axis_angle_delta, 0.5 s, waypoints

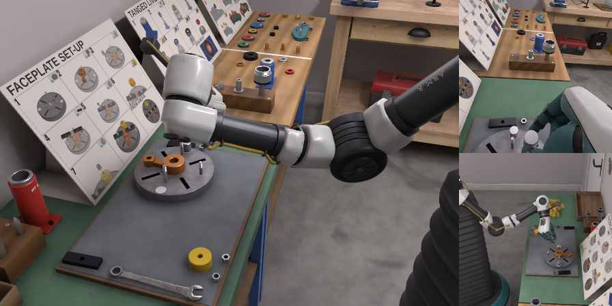R 465 -498 172, 33 -36 -87, -73 -68 0, 6, tips 15 32 124, 16 61 126, 7 45 63, -10 43 56, -22 42 51. Base. Camera 520 268 633, -15 -80 -58, -98 19 0

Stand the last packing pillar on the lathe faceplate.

position: 6.0 5.6 -6.2; rotation: -0.01 -0.10 -1.00 3.1; gripper: 0.0; thumb: 0.2 1.8 -0.6; index: 0.3 -1.7 -0.6; middle: 0.0 0.0 0.0; ring: 0.0 0.1 0.0; little: 0.1 -0.1 0.1
base: 0.0 0.0 0.0
